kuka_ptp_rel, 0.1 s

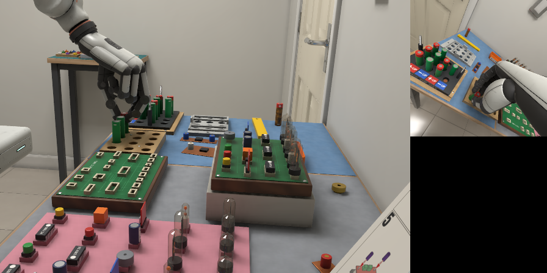R joints -4 -19 139 -12 26 2, 491 40 69, 0 0 -100, 100 0 0, 9, tips 22 51 176, 34 80 178, 9 82 177, -14 57 88, -30 57 80. Torso joints 366. Base. Camera 769 -942 338, -8 95 -31, 100 9 4

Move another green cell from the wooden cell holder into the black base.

PTP_REL {A1 -0.04, A2 -0.75, A3 -0.88, A4 -0.20, A5 1.90, A6 -0.80}
GRIP(0.0)
SET_ring({ring_x 0.0, ring_y 0.5, ring_z -1.2})
SET_little({little_x -0.2, little_y 0.4, little_z -1.5})
